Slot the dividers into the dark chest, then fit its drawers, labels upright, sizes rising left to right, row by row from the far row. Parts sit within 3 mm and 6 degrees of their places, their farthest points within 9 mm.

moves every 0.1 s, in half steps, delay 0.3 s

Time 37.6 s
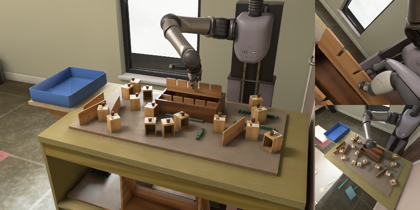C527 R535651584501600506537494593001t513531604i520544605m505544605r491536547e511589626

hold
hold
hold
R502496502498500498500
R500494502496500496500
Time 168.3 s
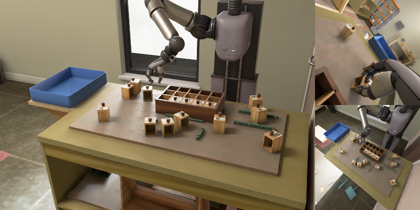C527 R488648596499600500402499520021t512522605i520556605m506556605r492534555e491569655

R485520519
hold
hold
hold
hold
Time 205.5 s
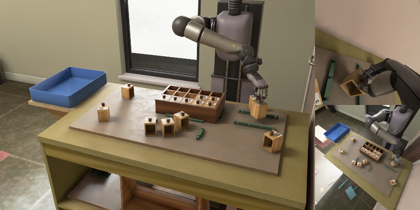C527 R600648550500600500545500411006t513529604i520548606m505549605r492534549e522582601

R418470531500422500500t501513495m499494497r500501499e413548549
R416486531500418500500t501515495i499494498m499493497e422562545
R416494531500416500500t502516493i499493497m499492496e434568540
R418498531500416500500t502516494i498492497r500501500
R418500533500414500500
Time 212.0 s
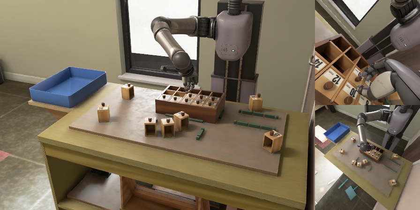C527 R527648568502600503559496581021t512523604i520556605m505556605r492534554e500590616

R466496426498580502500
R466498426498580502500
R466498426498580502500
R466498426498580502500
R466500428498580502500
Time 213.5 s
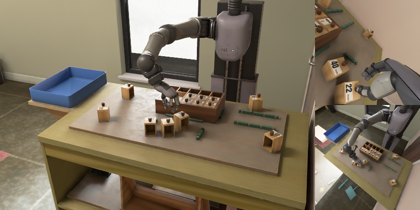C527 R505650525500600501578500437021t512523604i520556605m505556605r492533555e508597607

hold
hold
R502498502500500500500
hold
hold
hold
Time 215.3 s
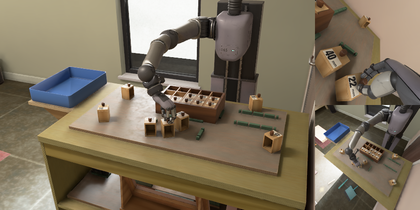C527 R504659523500600500573500431011t513526604i520550606m505551605r492533555e509602606

Rt501509497i499496498m500497498r500500499
Rt501515494i498494497m499494496r500500498
Rt502519493i498492496m499492496r500500497
hold
R502492500i498491497r500500498
R502480500r500500498
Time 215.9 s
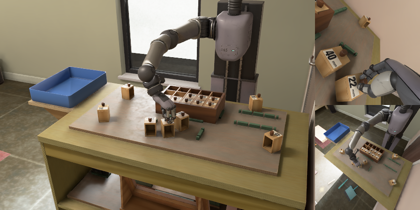C527 R504660523500600500573500431006t513529604i520547605m505548605r492533553e509602606

R502452500r500500498
R504420502
R505392510500504500500r500500498e479440523
R507376526500508500500e463424546
R513386549500516500500
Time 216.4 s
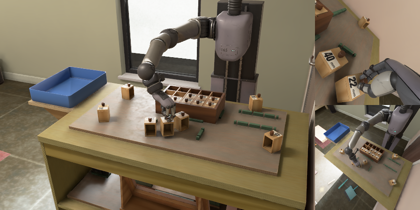C527 R504654523500600500573500431006t513529604i520546605m505548605r492533550e508599606

R518416577500522502500r500501498
R526448601500530500500
R533474622500536500500
R538488636500540500500
R542496644500542500500r499501500e467442650
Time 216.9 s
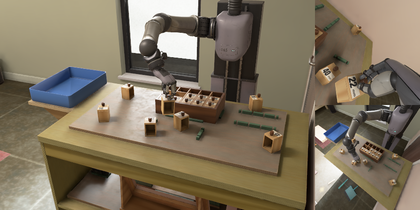C527 R506635533499600500564501423006t513529604i520546605m505548605r492534548e498582622

R545500648500544498500
R545500648502544498500
R542502644502544498500
R539514626502538498500e516464613
R532528604500532498500e521472585
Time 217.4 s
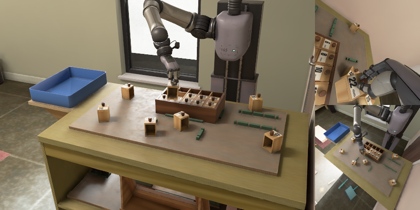C527 R513633561499600499539500408006t513529604i520546605m505548605r491535547e491570652

R522538569502522498500e517480547
R512540539e513484515
R507528518e506490500
R504516506e502496496
Re500500498
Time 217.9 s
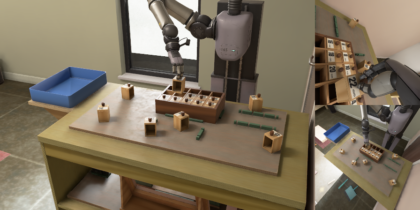C527 R518638580500600499519499402006t513529604i520546605m505548605r491535547e495564668

hold
hold
Rt501516494i498491496r500501499
hold
hold
R500500498
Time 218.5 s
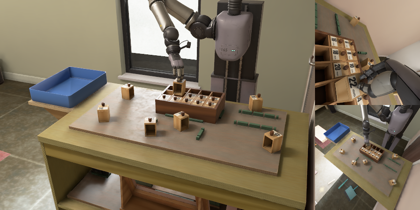C527 R519641581500600500519500402006t513529604i520546605m505548605r491535547e495563667

hold
hold
R502498498
hold
hold
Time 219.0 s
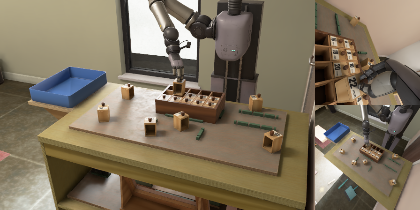C527 R518641581500600500519500402005t512529604i520546605m505548605r491536547e495563667

hold
R504500498498504498500
R506502498498508496500
R506504498498508496500
hold
R504508500
R502510500
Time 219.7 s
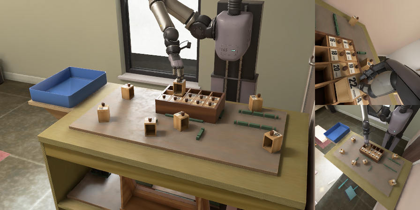C527 R519641580502600499516499401005t512529604i520546605m505548605r491536547e495562667

R502510500
hold
hold
hold
hold
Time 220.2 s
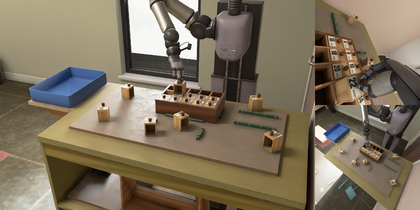C527 R519643580502600499515499401005t512529604i520546605m505548605r491536547e496562665

R502508500
R502520498
R502536500e495504476
R504546498e488514473
R502556500
R502560500
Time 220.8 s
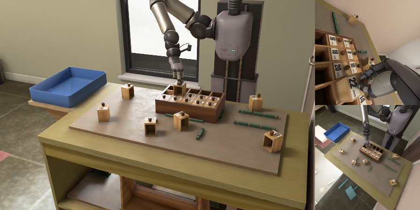C527 R519645580502600499515499401005t512529604i520546605m505548605r491536547e496561663

R502552500
R502540500
R502524500
hold
hold
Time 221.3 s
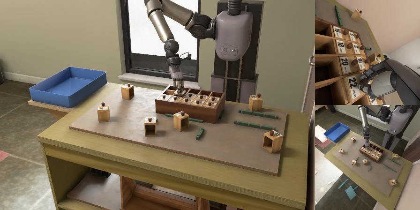C527 R519656580503600499515499401005t512529604i520546605m505548605r491536547e491569660

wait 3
R502498500t502512496i499493498m500494498
Rt501504499i500498499m500498499
R502496500t500499500i500501500m500501500
R502494500t500498500i500502500m500502500
R502482500t500497500i500503500m500503500
R500468496t500496500i500504500m500504500
R489454477t500495500i499508500m500505500r500499504
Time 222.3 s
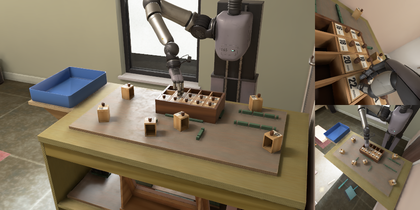C527 R519658580502600499515499401008t512527604i520547605m505549605r491536547e490571660

R473444451502502502500t500497500r501497505e546432463
R455452418t501499500r501498506
R444468395500502502500r500499505
R435484386m500501500r500500504
R431494382498502500500
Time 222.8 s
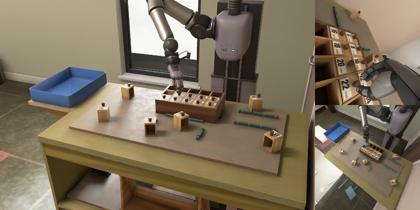C527 R517651578502600500515499401020t512522604i520555605m505555605r491535550e495563657

R431496380
R433498380500502502500
R431500380500502502500
R431502380
R433506386498502502500
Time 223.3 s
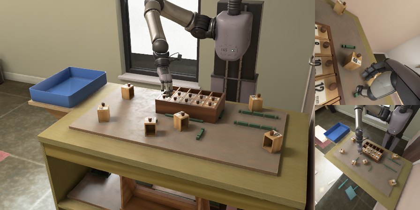C527 R502647553501600500513500401021t513523604i519556605m505556605r492534555e492573641

R440514397498502502500
R457522422
R473526449
R487520475
hold
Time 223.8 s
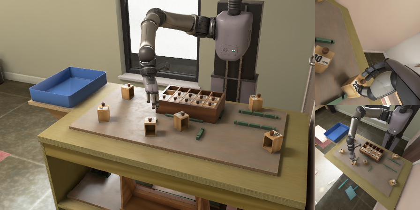C527 R488649530501600501512500401021t513523604i519556605m505556605r492534555e496586622

hold
hold
hold
hold
hold
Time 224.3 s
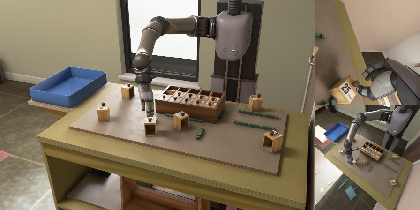C527 R486652526500600500511500401021t513523604i519556605m505556605r492534555e498590618

R502496502
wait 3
R504504502
R504514502
R504526502
R504534502
R504534502
R502528502t500504500i500496500m500496500
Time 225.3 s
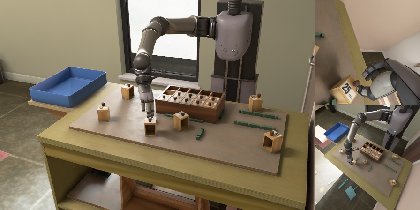C527 R486654526500600500511500401021t513523604i519556605m505556605r492534555e498591618

R502518502i500495500
R502508500t500504500i500495500m500495500
Rt500504500i500494500m500495500
Rt500504500i500495500m500495500
Rt500504500i500494500m500495500
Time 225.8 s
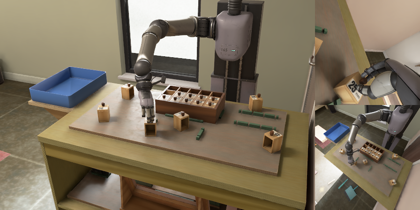C527 R486659526500600500511500401014t513526604i519552606m505552605r492534555e498593618

Rt500499500i500498500m500495500
Rt500506498i500496498m500498498
Rt501513495i499494497m500496497r500500498
Rt502520493i498492497m500494496
Rt502518493i498492497r500500497
R502494502t502517494i498491497
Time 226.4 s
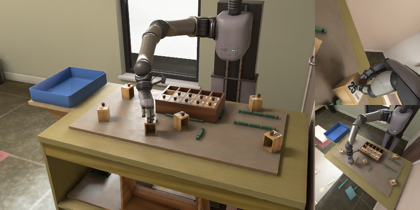C527 R486659526500600500511500401007t513528604i520548605m505548605r492534555e498594617

R502482502r500500498
R502458502r500500498e497482510
R502430500e499470510
R504402506500502500500r500500498e497454520
R507384514e497440526
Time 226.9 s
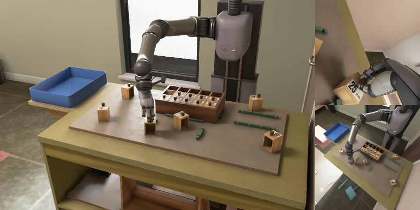C527 R486658526500600500511500401006t513529604i520548606m505548605r492534551e498592618

R514386537500508502500r500501498e489426551
R524404569500512502500e482414579
R534434600500518502500e478412605
R541464622500522500500r500501498
R545486630500524498500
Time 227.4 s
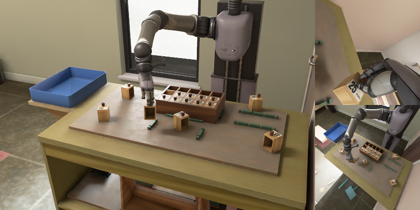C527 R487638530499600500508500400006t513529604i520548606m505548605r492535549e496580625

R550498633500524498500
R550500633502524498500e514438611
R550500633502524500500e522442609
R545500622502522500500
R536500598502518500500
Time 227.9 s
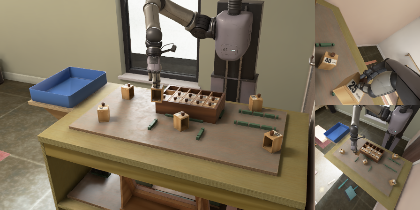C527 R496633555499600499492499400006t513529604i520548606m505548605r492536547e495564649

R528502575502514500500e514484563
R523504559502510500500e482530563
R523504553502508500500e440602576
R521512557500510500500e420660581
R520524561500512500500e428688574
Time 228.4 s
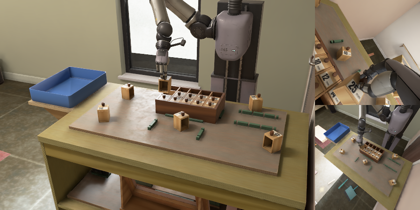C527 R503633575500600500480500402006t513529604i520548606m505548605r492536547e498558665

R515534549e453662553
R514536531500508500500e474618532
R509528514e489564513
Re496528502
hold
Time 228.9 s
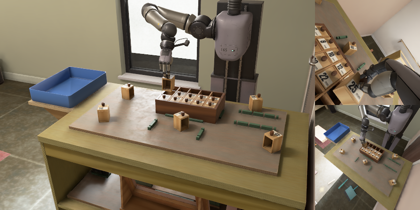C527 R506638585500600500474500403006t513529604i520548606m505548605r492536547e486589678

hold
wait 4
R502502498
hold
hold
hold
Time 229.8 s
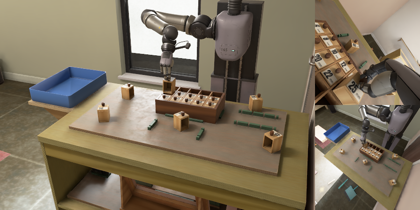C527 R507641586500600500473500404006t513529604i520548606m505548605r492536547e485592679

hold
R502500500496500498500
R502500500494502496500
R502502500
R500502500e496536508
R502506500498500500500e500528504
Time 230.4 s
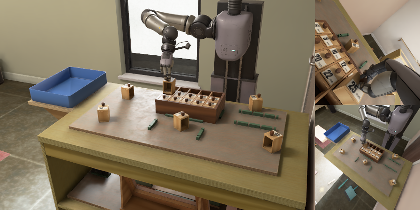C527 R507641586501600499473499404006t513529604i520548606m505548605r492536547e485594680

R502510500
R502508500
hold
R502502498
hold
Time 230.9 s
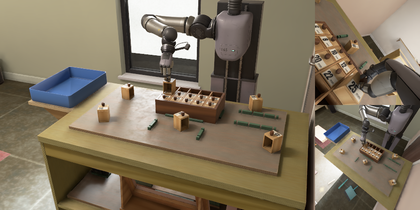C527 R507642586502600497472497404006t513529604i520548606m505548605r492536547e485599680

hold
hold
R502508500
R502520500
R502536500
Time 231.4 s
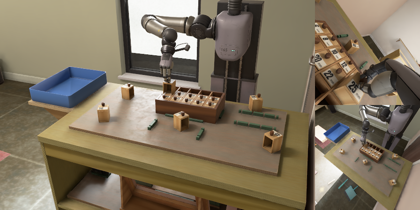C527 R507643586502600497472497404006t513529604i520548606m505548605r492536547e485599680

R502546500
R502556500
R502560500
R502554500e496502494
R502542498
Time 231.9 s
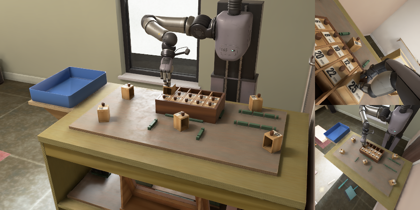C527 R507650586502600497472497404006t513529604i520548606m505548605r492536547e485600680

hold
R502512500t503516494i498490496r500501500
R502502500
hold
hold
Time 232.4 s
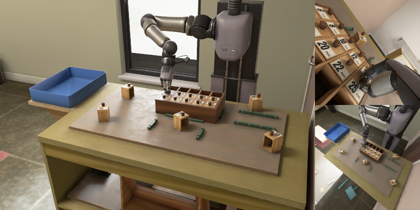C527 R506658586502600497472497404006t513529604i520548606m505548605r492536547e485599678

hold
Rt502508498i499495498m500497499
R502498498t500499500i500499500m500499500
Rt500498500i500501500m500501500
R502494498t500497500i500503500m500503500
R502482500t500497500i500504500m500504500
R506466500500496500500t500495500i500508500m500507500r500499502
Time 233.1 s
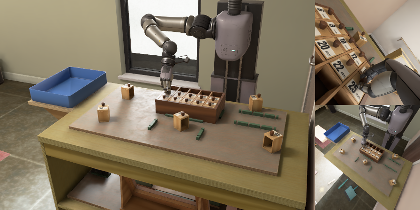C527 R506658586502600497472497404009t513527604i520549606m505548605r492537547e485599678

R518454497500480500500t500497500i500506500r500499504
R532452494500460500500r500499504
R548460491500440500500i500501500r500499505
R555470489500426500500r500499504e499476482
R561482488502420500500r500499504e496460470
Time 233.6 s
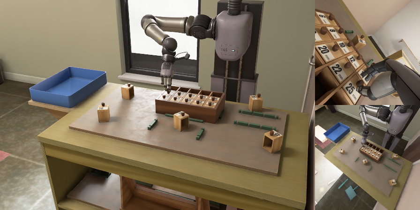C527 R509652586502600497481497402020t513523604i520556606m505556605r492535550e485600680

R563490486500418500500
R563496488500418502500
R563500488500418500500
R563500488500416500500
R565500488500416500500
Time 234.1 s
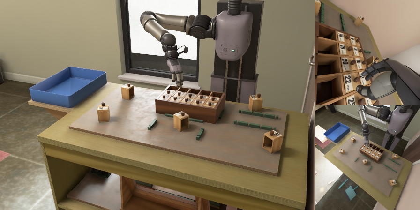C527 R520648584503600499533498406021t513523604i520557606m505556605r492534555e484592674

R565500486500416500500
R565502488500416500500
R565502488500416500500
R566500490500416500500
R566500490500416500500
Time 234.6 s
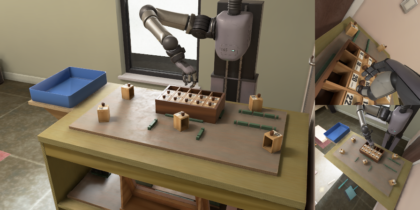C527 R532648581501600501580499439021t513523604i520557606m505556605r492534555e485584658

R566500490500418500500
R566502490500418498500
R566500490500418498500
R564500490500416498500
R564500490498416500500
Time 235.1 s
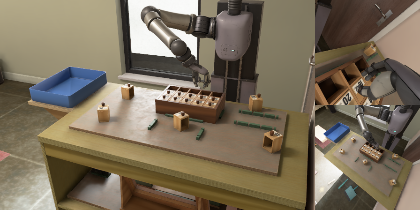C527 R545649579500600501600500493021t513523604i520557606m505556605r492534555e489582639

R564502490498418500500e555512407
R566502490498418500500e559516410
R564500490500418500500e567514412
R564500490500418500500
R562500490500422500500
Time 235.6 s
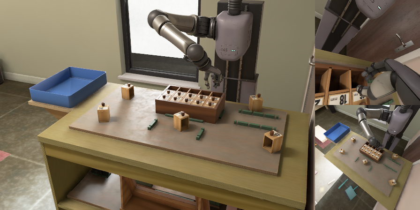C527 R557649577500600501587500549021t513523604i520557606m505556605r492534555e498584620

R558502491498428500500
R548500493498442500500
R536500496500456500500
R522500499500474500500
R510500499
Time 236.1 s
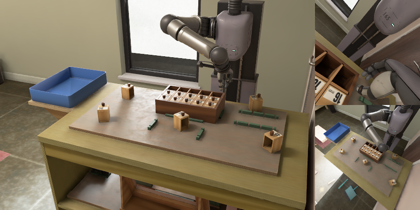C527 R569649575500600500550500587021t513523604i520557606m505556605r492534555e513586605

hold
hold
hold
hold
hold
hold
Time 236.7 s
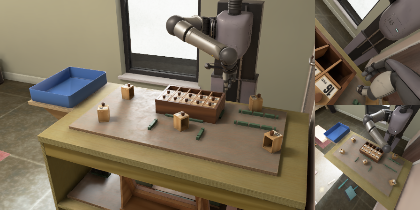C527 R572649575500600500540500592021t513523604i520557606m505556605r492534555e517586602

R502498502
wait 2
B499503500
B494514500
B489529499
B483543499
B480551499
B478554499
B480551499
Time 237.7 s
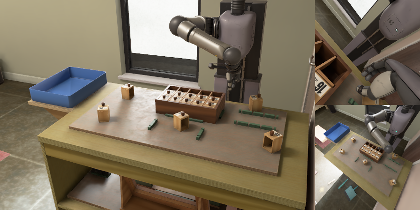C527 R582649574500600500540500592021t513523604i520557606m505556605r492534555e528586602

B483543500
B488530500
B494515500
hold
hold
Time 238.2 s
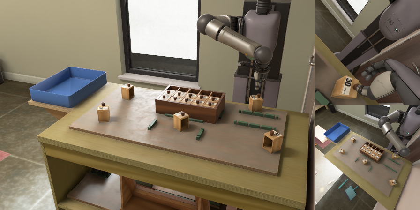C527 R609649573499600500540500592021t513523604i520557606m505556605r492534555e553586601

hold
hold
hold
hold
hold
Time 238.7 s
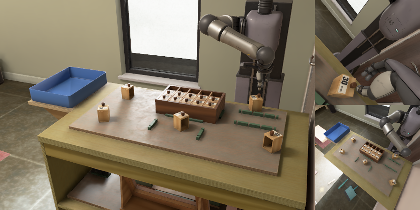C527 R608649573500600500540500592021t513523604i520557606m505556605r492534555e554586601

R498508500
R498520500
R496538500
R496548500
R498548500
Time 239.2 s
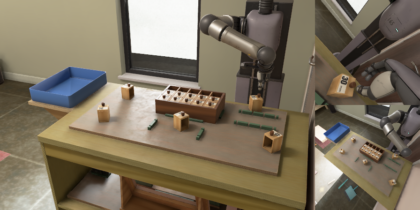C527 R608650573500600500540500592021t513523604i520557606m505556605r492534555e554586601

R500540502t500504500i500494499m500496500
R502526502m500495500
R502514502t500504500i500494500
Rt500504500i500496500m500495500
Rt500504500i500496500m500495500
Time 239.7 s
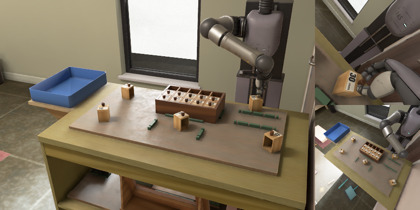C527 R608659573500600500540500592015t513525604i520553605m505553605r492534555e554590600

Rt500504500i500495500m500495500
Rt500499500i500495500m500500499
R500502500t500502499i500499499m500499499
R500502500t500509497i499498498m500496498r500500499
Rt501516494i498495497m499492497r500500497
